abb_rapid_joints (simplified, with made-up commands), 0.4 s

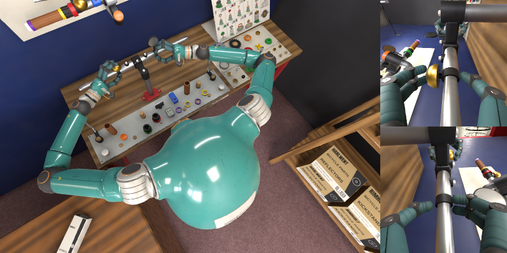R joints 57 68 -45 108 -8 12 81, 569 -94 181, 51 86 -1, 0 1 100, 32, tips 0 -27 130, 12 21 129, -12 23 131. L joints 59 68 -47 102 3 24 70, 569 100 194, 41 -91 7, 5 -5 -100, 60, tips 0 40 143, 12 -39 142, -12 -37 142. Torso joints 441. Base. Camera -67 134 932, 28 -21 -94, -54 -84 3
T_ROB_R: MoveAbsJ [56.5,68.3,-44.6,108.0,-8.1,11.5,80.9], v10, fine, tool0;
T_ROB_R: g_MoveTo 31.8;
T_ROB_R: Set_thumb [0.0,-26.8,130.0];
T_ROB_R: Set_index [11.5,21.5,128.9];
T_ROB_R: Set_middle [-11.5,22.7,131.1];
T_ROB_L: MoveAbsJ [58.8,68.1,-46.6,101.5,3.2,24.1,70.3], v10, fine, tool0;
T_ROB_L: g_MoveTo 60.2;
T_ROB_L: Set_thumb [0.0,39.5,143.1];
T_ROB_L: Set_index [11.5,-38.9,141.5];
T_ROB_L: Set_middle [-11.5,-36.6,141.8];
Set_torso [440.8];
Set_base [0.0,0.0,0.0];

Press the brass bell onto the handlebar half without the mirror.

T_ROB_R: MoveAbsJ [52.6,71.0,-41.3,109.7,-7.0,13.4,80.2], v60, fine, tool0;
T_ROB_R: g_MoveTo 35.5;
T_ROB_R: Set_thumb [0.0,-26.4,129.0];
T_ROB_R: Set_index [11.5,25.8,130.5];
T_ROB_R: Set_middle [-11.5,25.0,130.2];
T_ROB_L: MoveAbsJ [58.8,68.2,-46.6,101.4,3.2,24.2,70.3], v10, fine, tool0;
T_ROB_L: g_MoveTo 75.3;
T_ROB_L: Set_thumb [0.0,46.5,146.1];
T_ROB_L: Set_index [11.5,-45.6,147.4];
T_ROB_L: Set_middle [-11.5,-45.6,146.4];
Set_base [-0.1,0.0,0.0];
